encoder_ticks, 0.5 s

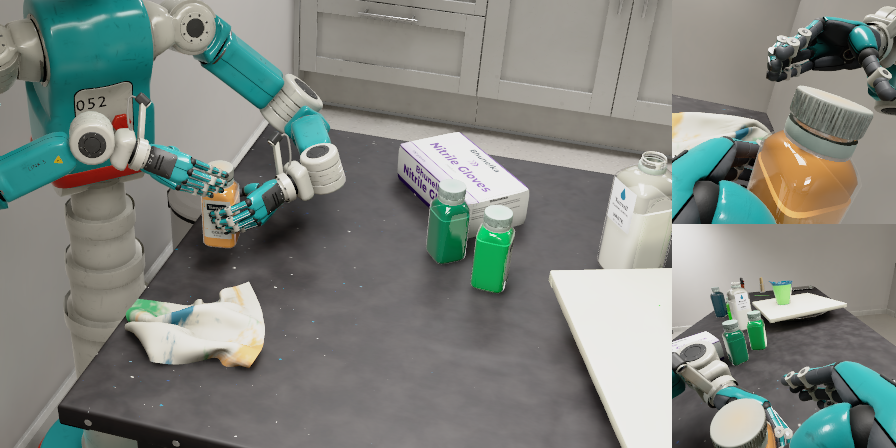R joints 60 34 -60 124 59 -48 79, 304 71 166, -31 79 -54, 93 37 0, 63, tips 10 -8 81, 14 67 83, 3 70 83, -8 70 80, -18 68 68. L joints 22 47 -22 96 123 -72 -3, 290 101 88, -58 -75 -31, -79 61 0, 44, tips 10 -4 82, 14 -58 83, 2 -58 83, -8 -58 80, -19 -58 72. Torso joints 297. Camera 1472 -399 888, -72 43 -54, 49 87 3
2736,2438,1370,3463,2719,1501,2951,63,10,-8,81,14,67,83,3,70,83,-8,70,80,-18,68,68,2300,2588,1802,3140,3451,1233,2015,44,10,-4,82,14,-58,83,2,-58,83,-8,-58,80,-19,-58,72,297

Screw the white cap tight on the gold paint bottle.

2874,2251,1368,2992,3325,1293,2205,63,10,-8,81,14,69,82,2,70,82,-8,70,80,-19,69,68,2555,2469,1633,2877,3457,921,1905,29,12,-46,66,14,-34,79,3,-46,81,-7,-50,80,-19,-55,73,295
